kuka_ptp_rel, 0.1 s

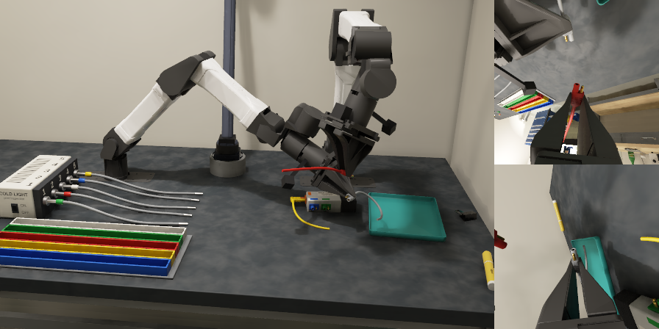R joints 71 46 80 -9 97 -89, 334 297 84, 40 80 -45, -16 -42 -89, 8. L joints -2 8 86 72 67 -52, 398 279 168, 24 -38 -89, 80 60 -4, 16. Camera 1440 141 575, -93 -6 -36, -6 100 0

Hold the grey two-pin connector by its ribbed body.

R: PTP_REL {A1 -0.77, A2 0.01, A3 -1.76, A4 2.73, A5 -0.69, A6 1.39}
R: GRIP(0.0)
L: PTP_REL {A1 -2.15, A2 -1.41, A3 1.21, A4 1.74, A5 1.31, A6 -2.05}
L: GRIP(5.9)
